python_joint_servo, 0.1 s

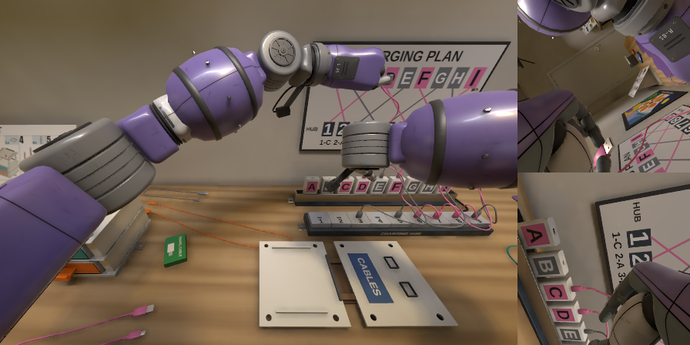R joints 147 45 -119 111 42 -85 51, 605 -282 182, 17 -70 -69, 99 13 11, 13, tips 15 27 125, 15 67 126, 6 44 74, -10 40 66. L joints 124 5 -67 67 114 -28 -118, 639 -228 401, 79 -61 -5, 62 79 0, 4, tips 17 -33 106, 18 -60 107, 6 -45 64, -10 -42 57. Torso joints 340. Base. Head 0 33. Camera 200 0 441, 84 0 -54, 0 -100 0
right.servo_j([2.570, 0.784, -2.084, 1.935, 0.727, -1.480, 0.891])
right.gripper.move(0.013)
right.move_thumb(0.015, 0.027, 0.125)
right.move_index(0.015, 0.067, 0.126)
right.move_middle(0.006, 0.044, 0.074)
right.move_ring(-0.010, 0.040, 0.066)
left.servo_j([2.164, 0.092, -1.174, 1.174, 1.988, -0.485, -2.051])
left.gripper.move(0.004)
left.move_thumb(0.017, -0.033, 0.106)
left.move_index(0.018, -0.060, 0.107)
left.move_middle(0.006, -0.045, 0.064)
left.move_ring(-0.010, -0.042, 0.057)
torso.move(0.340)
base.move(0.000, 0.000, 0.000)
head.move(-0.001, 0.571)

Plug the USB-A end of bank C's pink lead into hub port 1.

right.servo_j([2.638, 1.074, -2.018, 2.196, 0.702, -1.393, 0.686])
right.move_ring(-0.010, 0.040, 0.067)
left.servo_j([2.165, 0.092, -1.174, 1.173, 1.988, -0.485, -2.049])
left.gripper.move(0.000)
left.move_thumb(0.017, -0.038, 0.104)
left.move_index(0.019, -0.057, 0.106)
left.move_ring(-0.010, -0.042, 0.058)
